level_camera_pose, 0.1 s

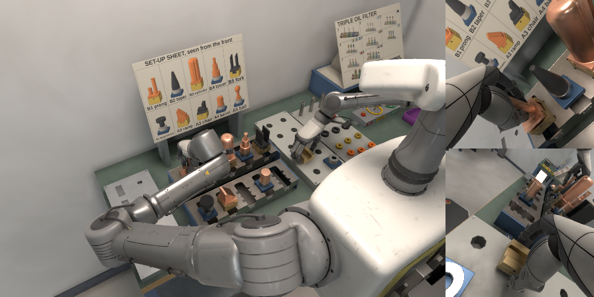R 324 928 882, 0 100 0, -87 0 -50, 61, tips 12 13 134, 25 89 136, 7 90 136, -11 44 72. L -122 837 732, -23 97 -7, 40 2 -92, 5, tips 17 -40 134, 25 -63 134, 7 -60 135, -11 -47 60. Base. Camera 975, 0 71 70, 100 0 0
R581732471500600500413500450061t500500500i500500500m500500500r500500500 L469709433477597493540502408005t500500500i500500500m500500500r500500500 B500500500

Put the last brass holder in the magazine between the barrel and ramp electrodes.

R581732470500600500413500450061m500499500 L470710433477597493540503408000t495486495i500503499m500509495
